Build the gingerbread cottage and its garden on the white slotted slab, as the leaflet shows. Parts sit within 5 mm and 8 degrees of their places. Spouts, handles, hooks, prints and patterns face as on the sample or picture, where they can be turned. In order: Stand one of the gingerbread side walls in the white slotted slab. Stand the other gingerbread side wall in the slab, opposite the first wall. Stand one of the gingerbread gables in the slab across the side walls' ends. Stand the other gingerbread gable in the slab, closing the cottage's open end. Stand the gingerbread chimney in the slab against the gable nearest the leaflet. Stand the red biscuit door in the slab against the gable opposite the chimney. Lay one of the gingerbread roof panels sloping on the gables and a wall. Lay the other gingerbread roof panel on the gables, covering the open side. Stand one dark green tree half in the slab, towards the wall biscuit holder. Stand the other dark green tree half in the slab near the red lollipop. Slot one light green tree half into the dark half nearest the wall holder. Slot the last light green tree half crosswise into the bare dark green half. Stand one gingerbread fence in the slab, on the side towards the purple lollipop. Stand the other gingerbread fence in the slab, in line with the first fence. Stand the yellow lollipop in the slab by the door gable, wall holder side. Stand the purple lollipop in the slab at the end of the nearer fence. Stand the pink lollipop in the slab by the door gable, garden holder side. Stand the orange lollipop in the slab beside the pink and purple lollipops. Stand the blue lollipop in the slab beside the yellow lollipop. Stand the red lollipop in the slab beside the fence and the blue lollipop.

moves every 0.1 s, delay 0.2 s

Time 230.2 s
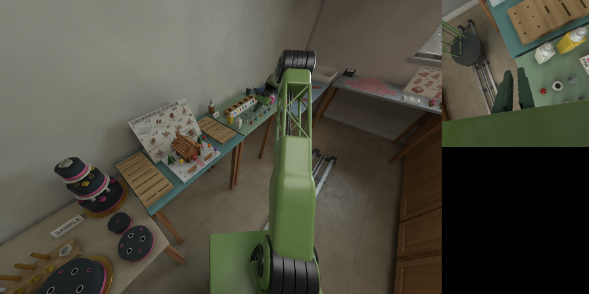C546 R555657489451579464441500581011e569552412

R445502511508499499500
R445503512511499499500
R447506512512498498500
R447509513512498498500
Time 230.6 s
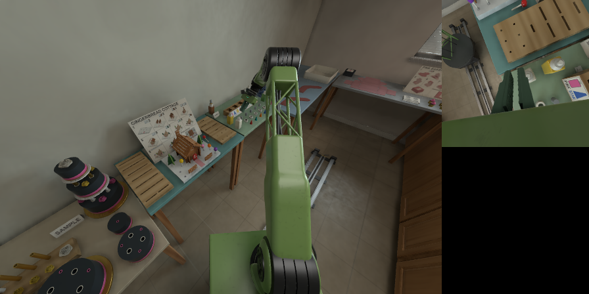C546 R531657494452583470440494580011e554548411

R447512515512499498500
R448513516514499497500
R449514517515499497500
R450516517515498497500
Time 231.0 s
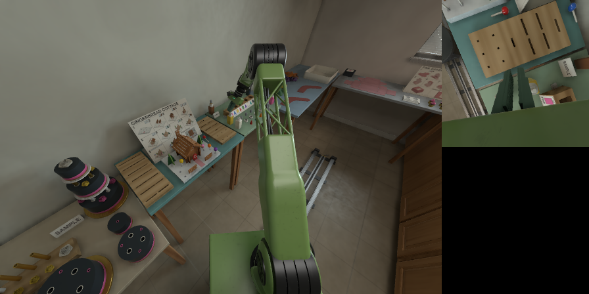C546 R508662500456588485438482576011e539547410

R451519519516498497500
R451520520517499497500
R451520520518499497500
R452521521518498496500
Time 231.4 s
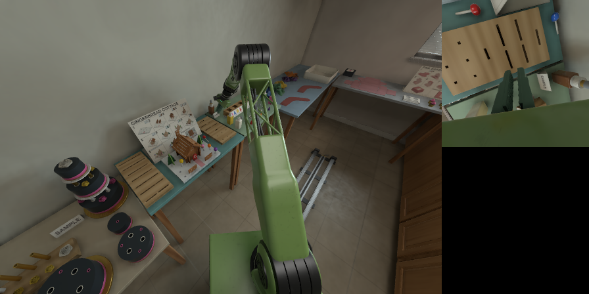C546 R486669507460592504434468568011e524548409

R453521521517498496500
R453522520512499498500
R453523518507500499500
R454524517
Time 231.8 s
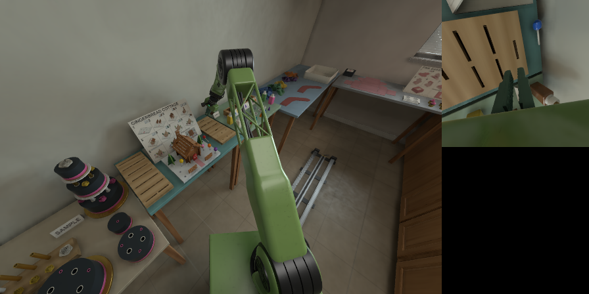C546 R465678516464590525431457557011e509555410

R456522515
R466518512
R478515509
R488512506
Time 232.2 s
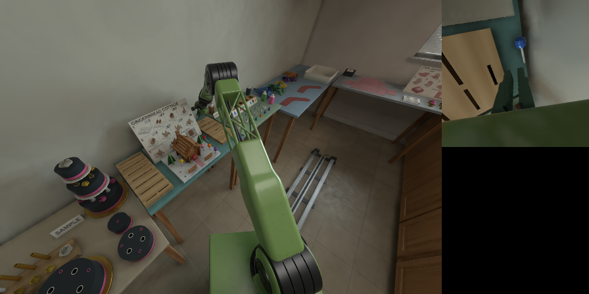C546 R448686522465589528430455556011e499565413

R493511505
R497507502
hold
hold
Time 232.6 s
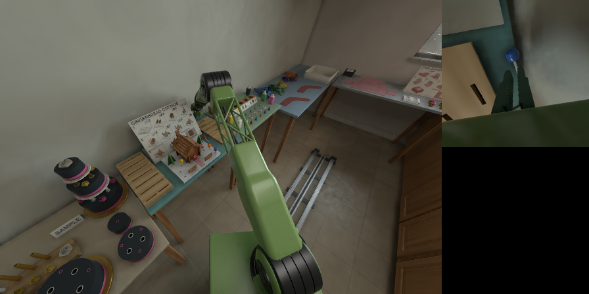C546 R441693525465589528430455556011e495574415

hold
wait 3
R500499500
hold
hold
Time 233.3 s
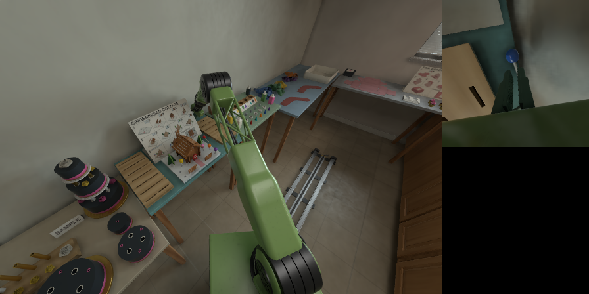C546 R441693525465589529431455556011e495574415

hold
R498505501
R496510503500499500500
R494514504
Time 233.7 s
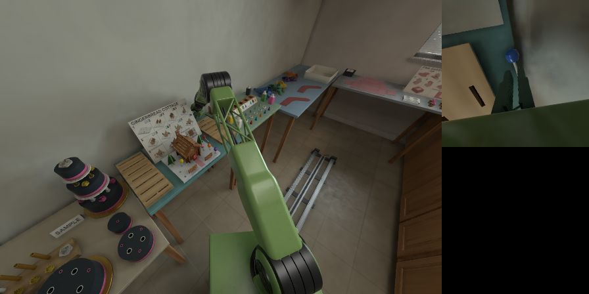C546 R441693525465589529431455556011e495574415

R494514504
R495512504
R497509503
R499504501
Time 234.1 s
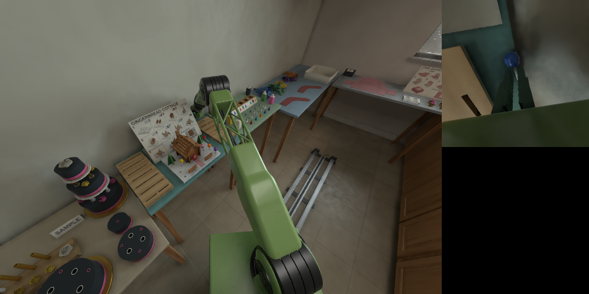C546 R438698527465589528430455555011e493581417

hold
R499502500500500500489
hold
hold
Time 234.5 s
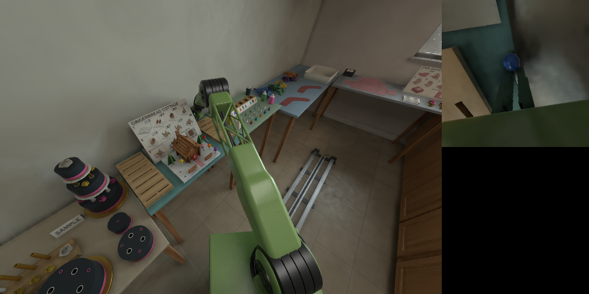C546 R438699527465589528430455555010e493581417

hold
hold
hold
R501497499
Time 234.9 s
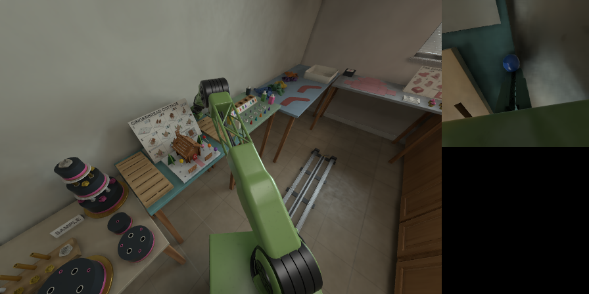C546 R438700527465589528430455555005e493581417

R503493498
R505485496
R507479494
R509476493500504500500
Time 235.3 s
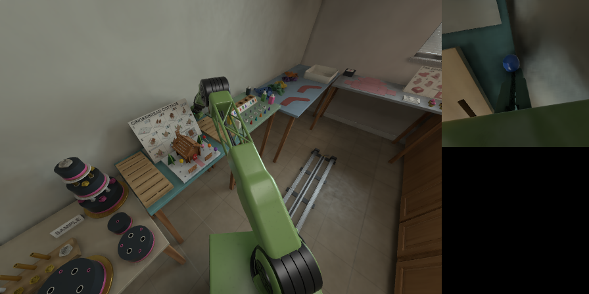C546 R439698527465589528430455555005e493580417

R512478493499508500500
R514480494499512500500
R517484494499516500500
R519490494499519499500
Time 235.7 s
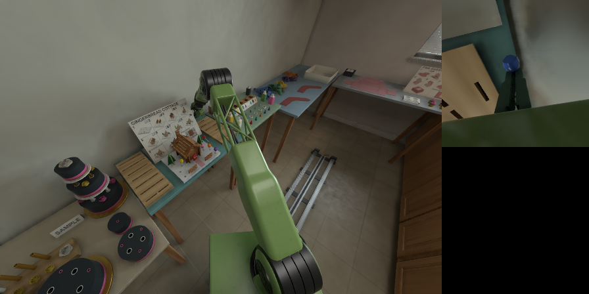C546 R443688524467589531435455561005e495570413

R521496495499519499500
R521500496499519500500
R521502496499519500500
R519503495500519499500
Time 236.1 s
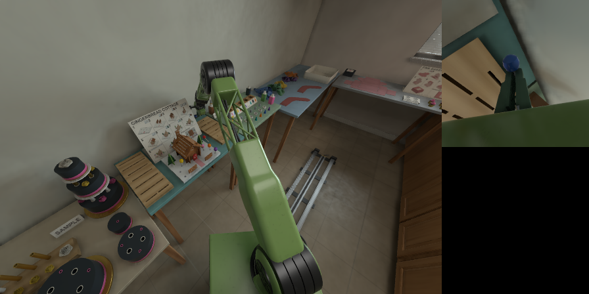C546 R453685521477590538457456579004e497560409

R518503495500519499500
R517502495500519499500
R516502496500519500500
R515501495500519500500
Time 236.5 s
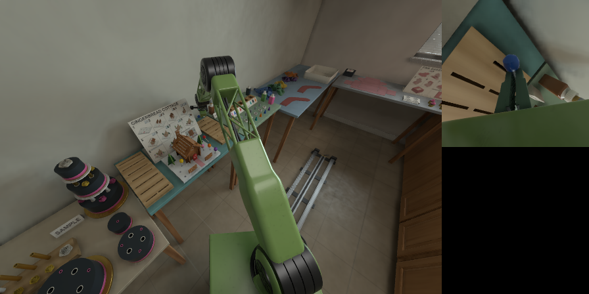C546 R461686519489590543480456588004e497556407

R515501494499519499500
R515500494500519499500
R515500494500520500500
R514500494500520500500
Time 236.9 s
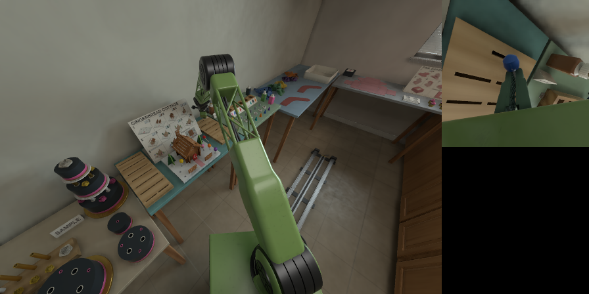C546 R467686517502590544505456590004e496555406

R513499493500519499500
R513499493500519499500
R513499493500519500500
R513499493500519500500
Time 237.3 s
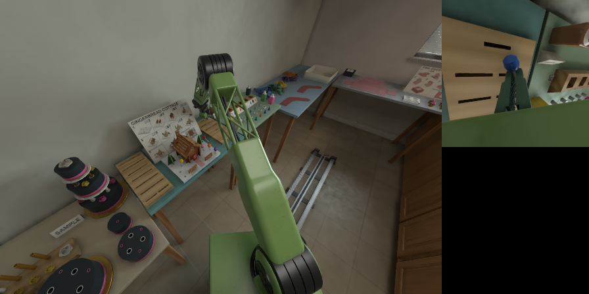C546 R473686514515590541530456585004e495554405

R512499493500519499500
R511498492500520499500
R511498492500520499500
R511497492500519500500
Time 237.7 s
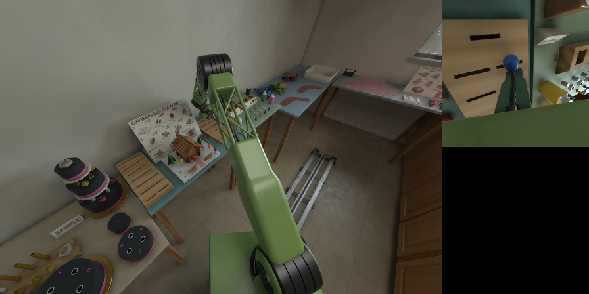C546 R478685511526590536553456573004e493555405

R510498492500519500500
R510499491500519499500
R509500491500519499500
R508503491500519500500
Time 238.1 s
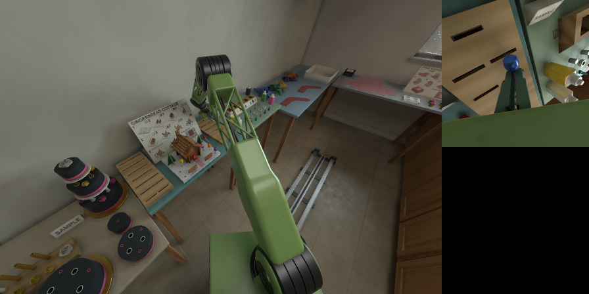C546 R483684507536589527571455554004e493556405

R507506492500519500500
R505509494500518499500
R503510495500518499500
R502511497500515499500
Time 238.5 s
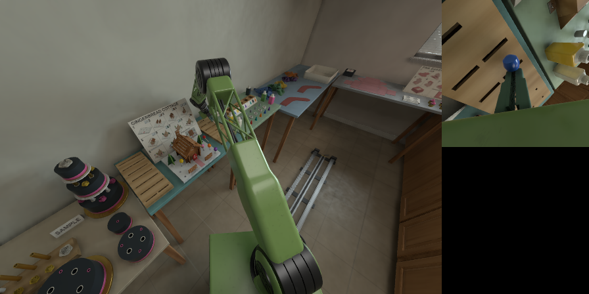C546 R486687504542589516583455532004e492560408

R502513497500511500500
R501514499500506500500
R500512499
R500508500
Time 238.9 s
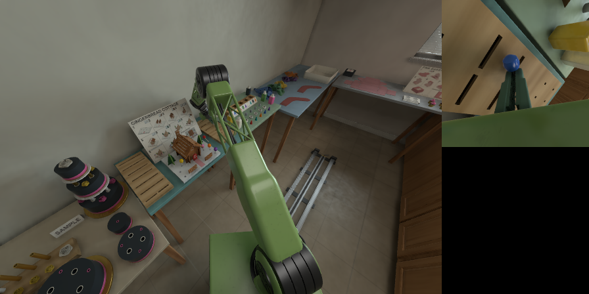C546 R487691503545589509587454518004e491565410

R500503500
hold
hold
R500500500500500500510
R500500500500500500507
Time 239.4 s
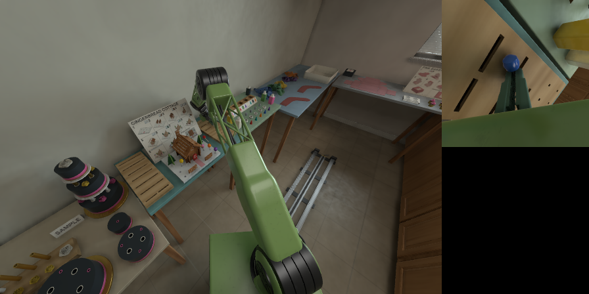C546 R486694503545589509587454517004e491568411

hold
hold
hold
hold
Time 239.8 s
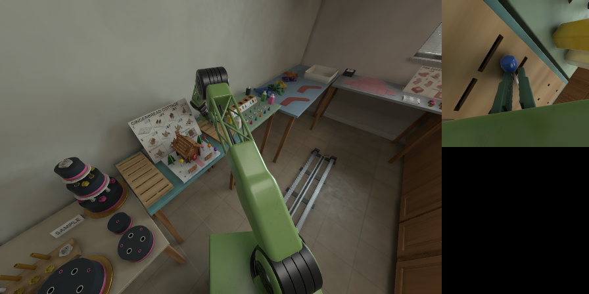C546 R487694503545589509587454517012e491568411

R497496499
R495492499
R494491498498500502500
R495493498495500503500
R497493498491500505500
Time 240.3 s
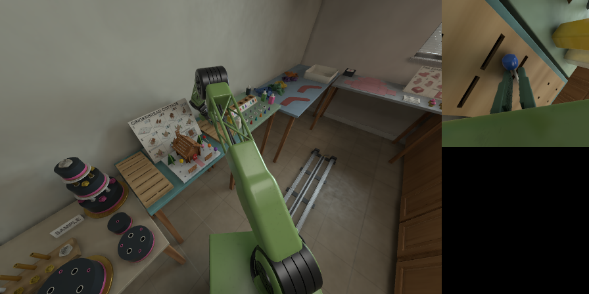C546 R485691502545589508587454518013e491566410

R498493497488500507500
R500494497486500509500
R501496497484499509500
R502498497484499510500
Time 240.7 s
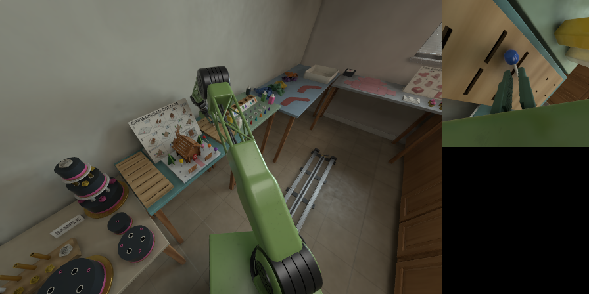C546 R484689501538592498590463522013e493568412

R504499497484499510500
R504500496485499509500
R503501496485499508500
R502502496487499507500
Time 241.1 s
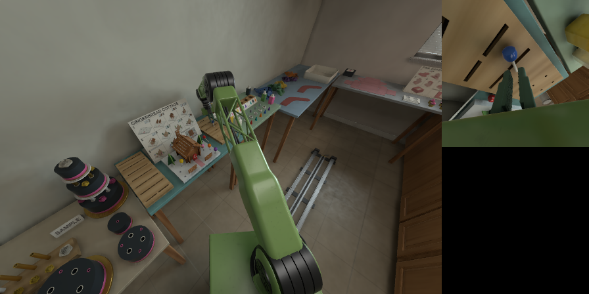C546 R485687500524593474594485531013e501577418

R500504497490499506500
R500505498494500503500
R501506500
R500505500
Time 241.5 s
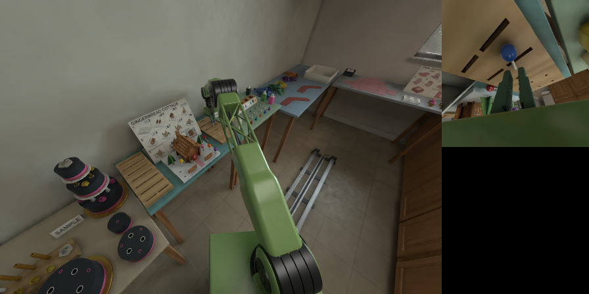C546 R485688498516590458594499534013e504587422

hold
hold
hold
R500502500
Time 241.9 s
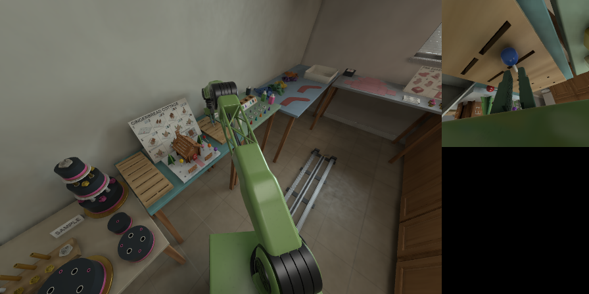C546 R485690498515589458594500533013e504588423

R500505500
R500507500
R500508500
R500506500
R500504500
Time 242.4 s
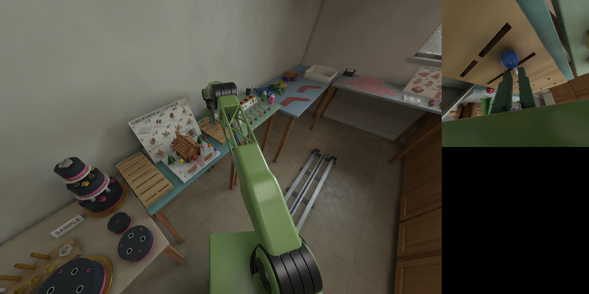C546 R485692498515589457594500533013e504589423

hold
R500501500500500500487
hold
R500500501
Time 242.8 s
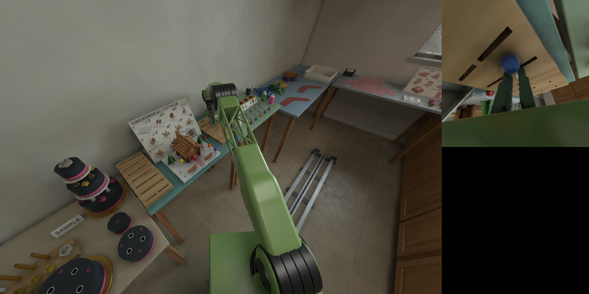C546 R485694498515589458594500533013e504590423

hold
hold
hold
hold
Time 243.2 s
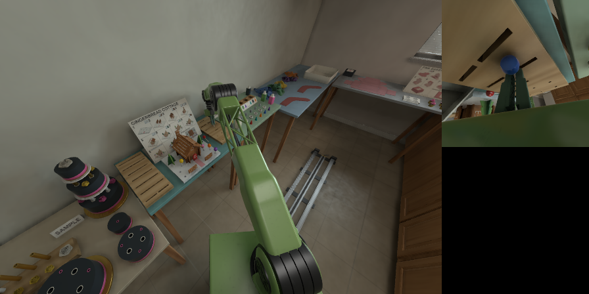C546 R485694498515589457594500533005e504590423

hold
R500494500
R501487498
R502475492
R504466485
R506460475
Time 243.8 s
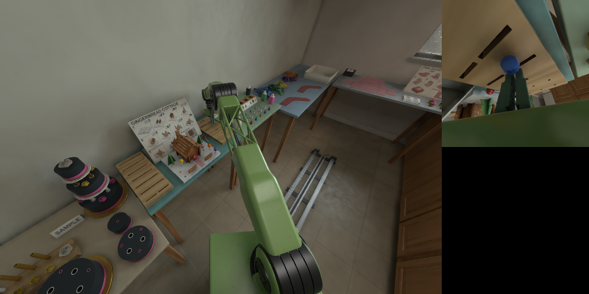C546 R486691498515589458594500533004e504588423

R508460466
R509462461
R510463459
R510463460
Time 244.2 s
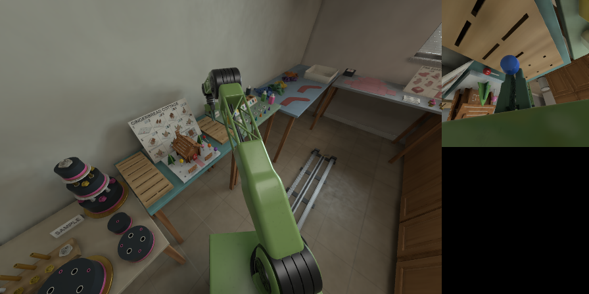C546 R488674486515589458594499533004e506560412

R509461462
R509463464
R509468467
R507478475
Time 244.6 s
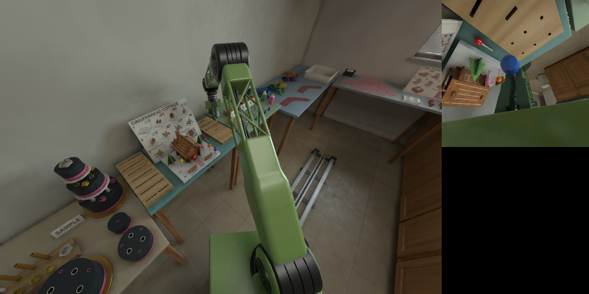C546 R492660471515589458594499533004e509543402

R504488485
R502496494
hold
hold
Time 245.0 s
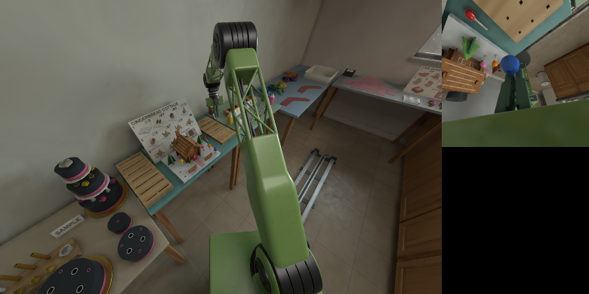C546 R495649460515589458594500533004e511529393

hold
hold
B501499503
B504497507
B507493513
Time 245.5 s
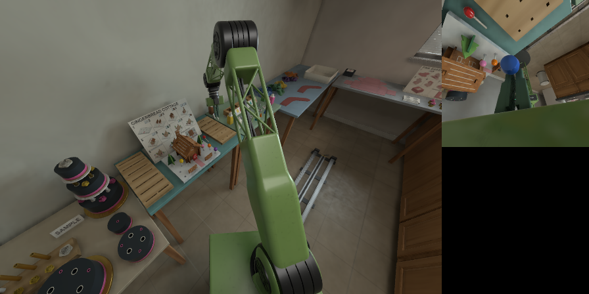C546 R495649460515589457594500533004e511530393

B510489518
B513486523
B515483528
R500500499 B517479533
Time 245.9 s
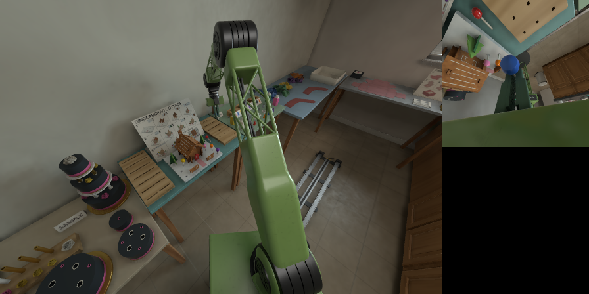C546 R495649460515589458594500533004e511530393

B520476537
R500500500 B522472541
B523467546
B525463550
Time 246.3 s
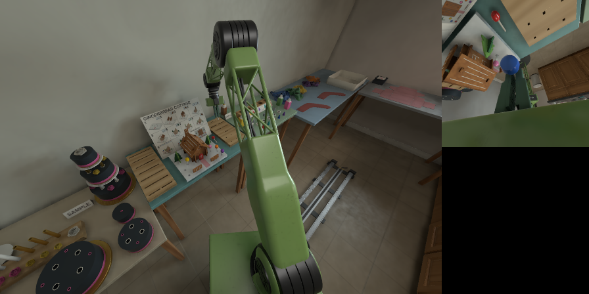C546 R495649459516589457594499533004e512529393

B526459553
B526454556
B526450560
B526446563
